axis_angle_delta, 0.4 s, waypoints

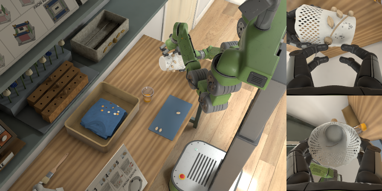R 437 -246 161, 57 81 13, -33 38 -86, 112, tips 18 -65 147, 18 64 147, -18 64 147, -18 -62 147. L 494 -203 240, 27 -20 -94, 57 82 0, 28, tips 18 23 131, 18 -22 130, -18 -22 131, -18 22 131. Base. Camera -22 1138 1606, 28 -55 -78, -87 -49 3

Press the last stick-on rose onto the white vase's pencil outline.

right position: 0.0 0.0 0.1; rotation: 0.86 -0.51 -0.03 0.4; gripper: 9.7; thumb: -0.1 2.6 0.3; index: 0.2 -4.3 0.1; middle: 0.2 -4.3 0.1; ring: 0.2 3.6 0.1
left position: -0.7 -1.0 -0.5; rotation: -0.25 -0.96 -0.09 0.1; gripper: 2.9; thumb: 0.0 -0.1 0.0; index: 0.0 0.0 0.1; middle: 0.0 0.0 0.0; ring: 0.0 0.0 0.0
base: 0.0 0.0 0.0
